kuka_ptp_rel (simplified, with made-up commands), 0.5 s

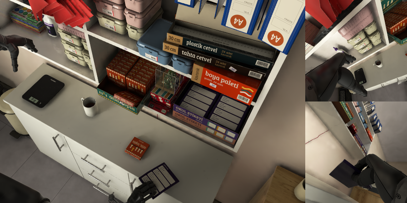R joints -12 21 -19 75 -124 -73 142, 394 -366 75, 87 -48 -15, 14 -5 99, 5, tips 16 37 124, 22 57 126, 5 57 125, -12 53 122, -28 53 109. L joints 144 42 -109 88 103 -84 43, 474 223 608, 0 0 -100, -100 0 0, 96, tips 15 12 123, 21 -106 124, 4 -106 125, -13 -107 122, -28 -104 102. Torso joints 383. Camera -74 -583 1470, 54 24 -81, 42 -91 0

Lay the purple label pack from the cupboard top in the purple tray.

R: PTP_REL {A1 -6.28, A2 -0.71, A3 11.06, A4 28.36, A5 15.49, A6 22.64, A7 -29.80}
R: GRIP(0.0)
L: PTP_REL {A1 0.04, A2 -0.08, A3 0.03, A4 -0.18, A5 0.06, A6 -0.08, A7 -0.10}
SET_torso({t1 -0.9})
